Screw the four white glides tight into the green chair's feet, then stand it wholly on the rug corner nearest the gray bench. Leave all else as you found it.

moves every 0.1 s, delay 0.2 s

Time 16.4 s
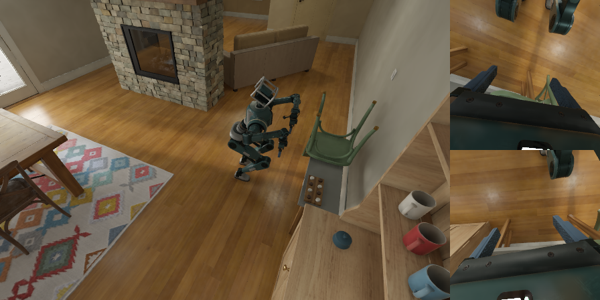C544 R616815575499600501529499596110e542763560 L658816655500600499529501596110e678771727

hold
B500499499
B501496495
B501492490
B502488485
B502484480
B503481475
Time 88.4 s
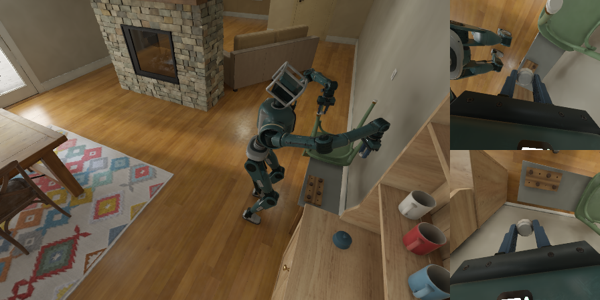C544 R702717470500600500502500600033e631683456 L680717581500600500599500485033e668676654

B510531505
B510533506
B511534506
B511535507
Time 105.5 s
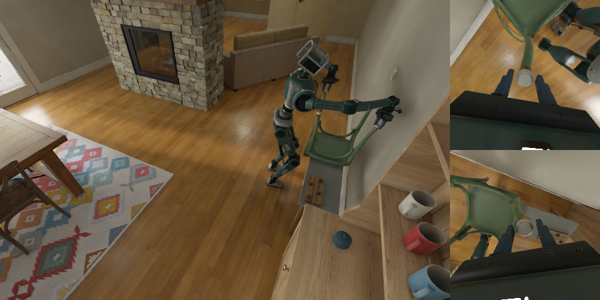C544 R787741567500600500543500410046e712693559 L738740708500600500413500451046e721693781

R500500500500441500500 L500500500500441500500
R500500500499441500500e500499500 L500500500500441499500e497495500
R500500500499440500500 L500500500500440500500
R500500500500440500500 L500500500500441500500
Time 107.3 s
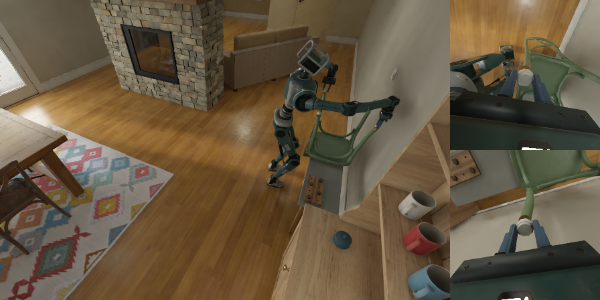C544 R787741567500600500559500581033e712695558 L738740708500600500584500446033e719689781

R500501500501560500500 L500500500500560500500
R500501500501559500500e500495501 L501500500500559500500e501502500
R500501500501560500500 L501500500500560500500
R500501500501560500500 L501500500499560500500
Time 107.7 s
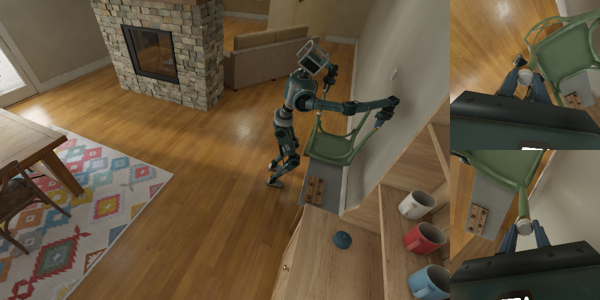C544 R786741567500600500600500507033e712694558 L738740708500600500512500401033e720691781

R500501500501559500500 L500500500499559500500
R500500500501560500500 L500500500500560500500e501502500
R501500500501560500500 L500500499500560500500
R501500500501561499500 L500500499499561501500
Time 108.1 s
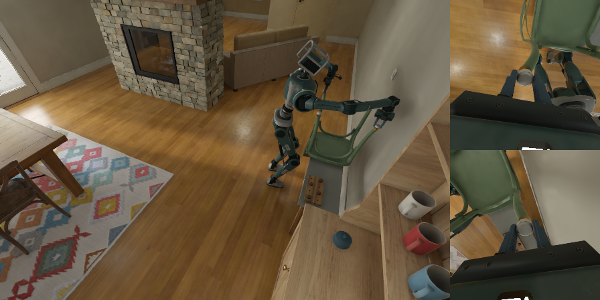C544 R786741567500600500568500427033e712693559 L738740708500600501431501428033e721693781

R501500500501560499500 L500500499500560501500e502504500
R501500500501560499500 L500500500500560500500
R501500500501559499500 L500500500500559501500e501503500
R501500500501560499500 L500500499500560501500
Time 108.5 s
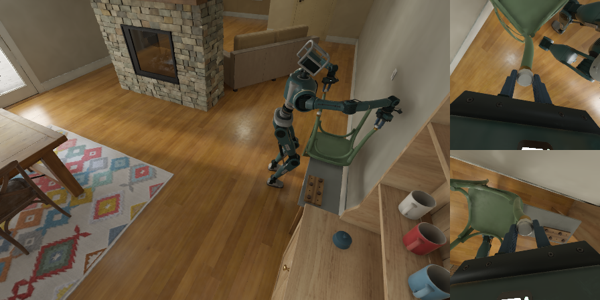C544 R786741568500600500486500401033e712692559 L738740708501600500400501508033e721694781

R501500499501560499500 L500500499500560501500
R501500499501561499500e499495501 L500500499500561501500e502502501
R501500499501560499500 L500500500500560501500
R501500499501560499500 L500500500500560501500
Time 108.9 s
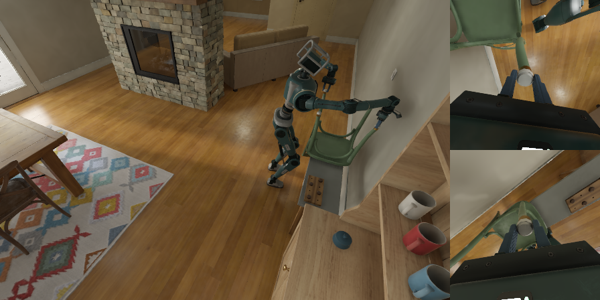C544 R786741568499600500414499449033e712691559 L738740708501600500444500583033e722696781

R501500499501560499500 L500500500500559501500e501501499
R501500499500560499500 L500500500500560500500
R500500499500560499500 L500500500500560500500
R500500499500560499500 L500500500500561500500
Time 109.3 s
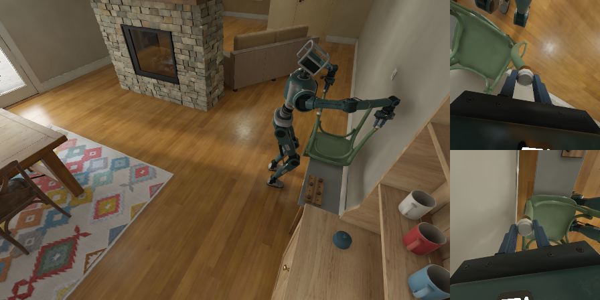C544 R786741568499600500406499534033e712690560 L738740708500600500528500596033e722697781

R500500499500556499513 L500500500500556500513e501501499
R500500499500535499500 L500500500500535500500
R500500500500514499500 L500500499500513500500
L500500500
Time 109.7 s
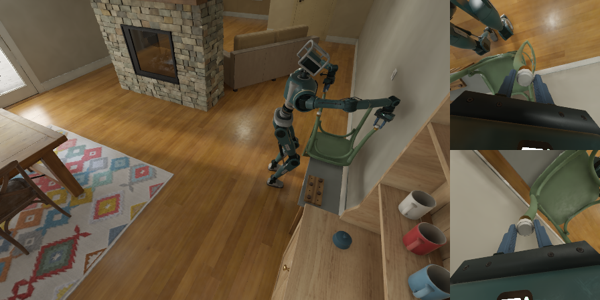C544 R786741567500600500454500589045e712689560 L738740708500600500586500551046e723698781

R500500500500496500500 L500500500500496500500
R500500500500475500500 L500500500500475500500
R500500500499453500500 L500500500500453500500
R500500500499442500500 L500500500500442500500
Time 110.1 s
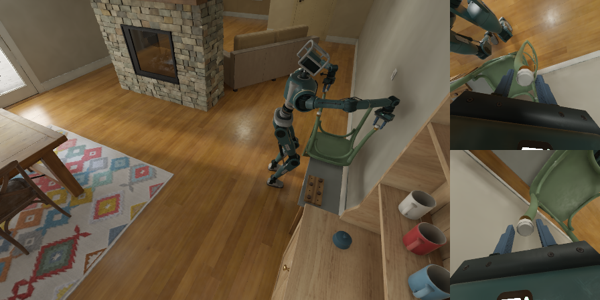C544 R786741567500600500444500583046e712689560 L738740708500600500579500562046e723698781

R500500500500440500500 L500500500500441500500e498495500
R500501500500439500500e500501500 L500500500500440500500
R500501500499440500500 L500499500500440500500
R500499501499440500500 L500500500500440500500
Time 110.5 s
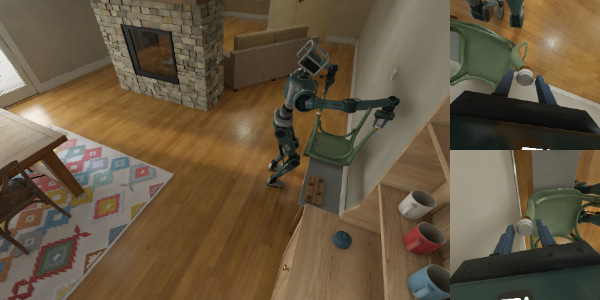C544 R786741567500600500400500498046e712690559 L738740708500600500492500600046e722697781

R500500500499441500500 L500500500500441500500e499496500
R501500499500440500500 L500500500500440500500
R500500500500439500500 L500500500500439500500
R500500500499440500500 L500501500500439500500e498495500
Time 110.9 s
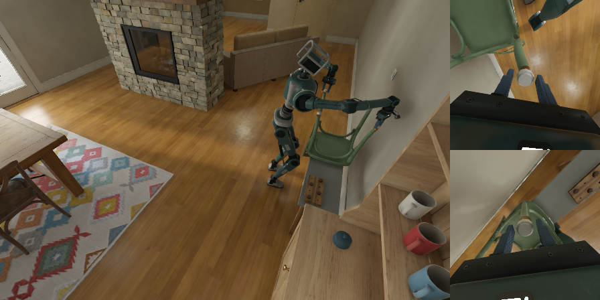C544 R787741567500600500430500429046e712691559 L738740708500600500425500566046e722695781

R500501500499440500500 L500500500500440500500
R500500500500441500500 L500499500500441500500
R500500500500441500500 L500500500500441500500
R500500500500440500500 L500500500500440500500e498495500
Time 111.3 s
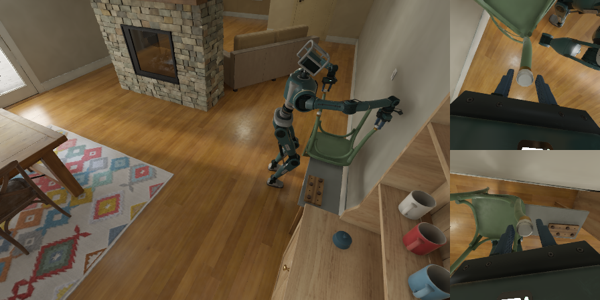C544 R787741567500600500511500401046e712693559 L738740708500600500402500483046e721694781

R500500500499439500500 L500500500500440500500
R500500500499440500500 L500500500500440500500
R500500500500441500500 L500500500500440500500e498495500
R500500500500440500500 L500500500500440500500
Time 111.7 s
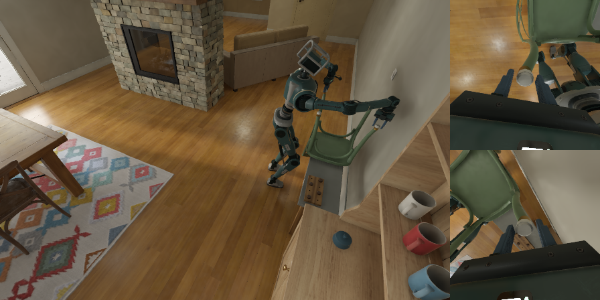C544 R787741567500600500584500446046e712694558 L738740708500600500451500413046e721693781

R500500500500440500500 L500500500501441500500
R500500500499440500500 L500500500501440500500
R500500500499440500500 L500500500500439500500e497494500
R500500500500440500500 L500500500500440500500
